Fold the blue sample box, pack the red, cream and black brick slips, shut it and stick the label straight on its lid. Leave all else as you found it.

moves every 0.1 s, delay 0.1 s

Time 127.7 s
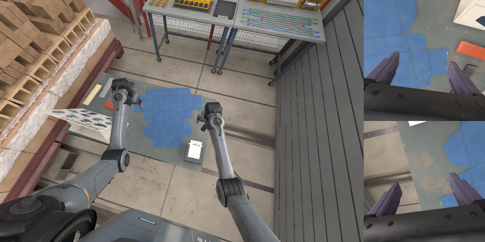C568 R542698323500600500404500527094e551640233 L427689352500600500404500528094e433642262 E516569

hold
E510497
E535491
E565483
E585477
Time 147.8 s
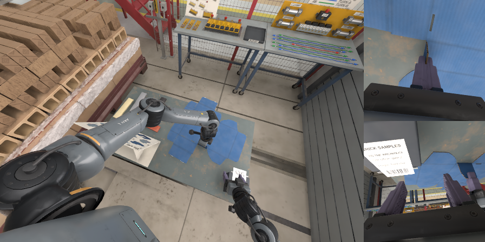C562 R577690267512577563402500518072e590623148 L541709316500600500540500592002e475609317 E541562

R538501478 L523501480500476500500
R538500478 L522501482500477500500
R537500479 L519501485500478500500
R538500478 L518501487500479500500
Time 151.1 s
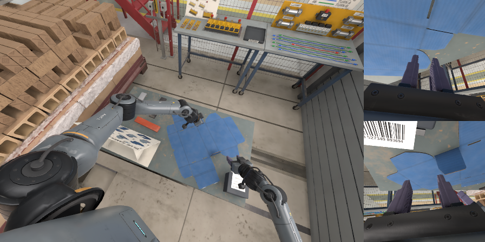C562 R576695300493580560401500487050e589628184 L535704367541584536457483589025e440610327 E541562

R469505558498489500500 L491505520
R469505558498489499500
R469505558498489499500
R475504544498492500500
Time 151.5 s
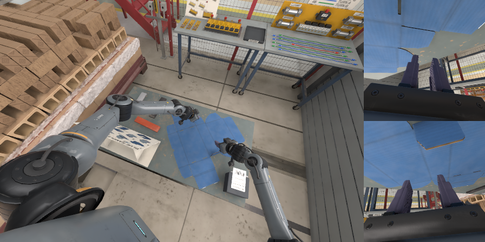C562 R561698326483582555405500470050e577624215 L533705372544581539456482588025e439611326 E541562

R490501520499497500500
R500502501
hold
hold
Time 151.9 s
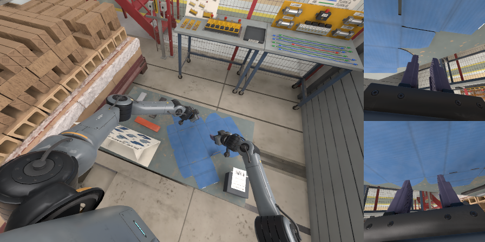C562 R559698331481582554405500467050e573622221 L533705372544581539456482588025e439611326 E541562

hold
hold
R502501500 L501500501
hold
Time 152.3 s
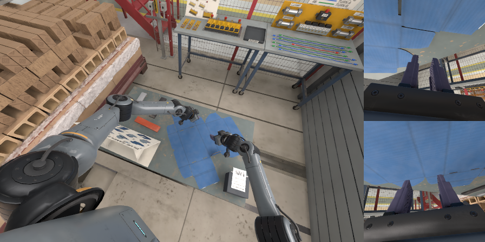C562 R559698331481582554405500467050e573622221 L533705372544581539456481588025e439611326 E541562

hold
hold
hold
R484509494 L499507509500500499475
R469517489 L497513518
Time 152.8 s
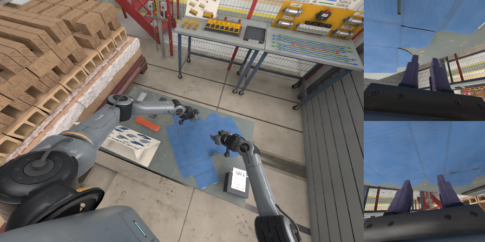C562 R557700331482582554405500468050e572623220 L533706374544581539456482588025e440611326 E541562

R462522486 L494516519
R464521487501499500500e491514489 L496516519
R466522487 L498518517
R470524489 L498519512
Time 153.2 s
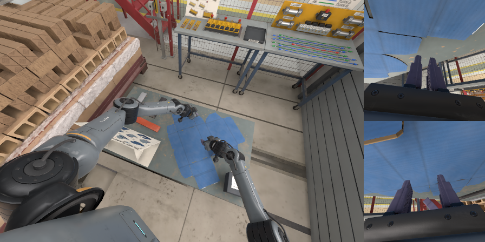C562 R541709325481582554406500467050e568630216 L531714383545581539456482588000e447614323 E541562

R480526493 L498513506
R492525497
R499519500
R500514500
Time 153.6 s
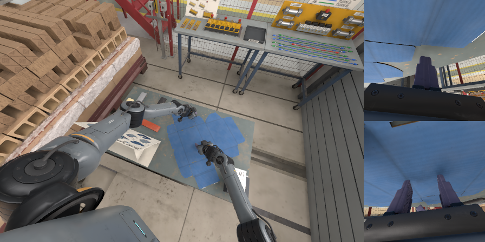C562 R535719323481582554406500467050e563632216 L531717384544581539456482588000e450616322 E541562

R500508499
R500508496
hold
hold
